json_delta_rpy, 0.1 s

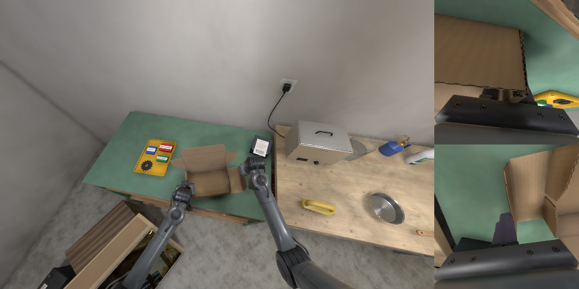R 491 -215 80, 16 -1 -99, 1 100 0, 0. L 488 127 23, 49 3 -87, 2 100 4, 28. Base. Camera 228 -10 875, 51 -8 -85, -15 -99 0

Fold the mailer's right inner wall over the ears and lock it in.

{"right": {"position": {"x": 0.4, "y": 2.1, "z": -6.2}}}
